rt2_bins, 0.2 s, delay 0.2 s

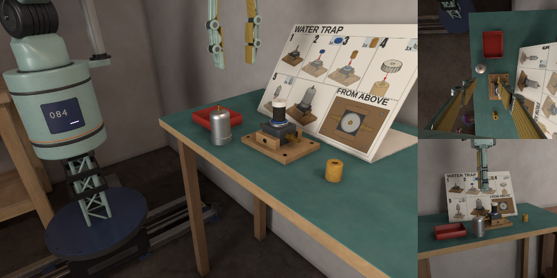R 719 378 230, 0 0 -100, 17 98 0, 68. Camera 1244 -16 330, -78 45 -43, 53 84 -9

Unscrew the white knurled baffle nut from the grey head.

0 140 138 143 127 128 67 156
